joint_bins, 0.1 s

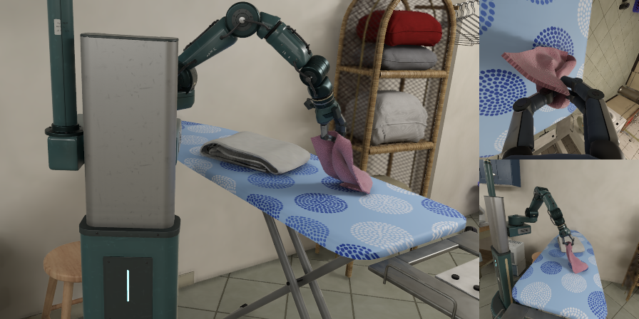R joints 37 62 39 91 37 32 -69, 179 -546 1054, 26 -42 -87, 46 -74 50, 0, tips 0 -5 118, 10 8 122, -10 6 121. Torso joints 789. Camera -1167 -163 1385, 95 -8 -29, -6 -100 6

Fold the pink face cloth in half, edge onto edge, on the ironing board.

125 133 128 135 128 124 123 0 128 128 128 128 128 128 128 128 128 128
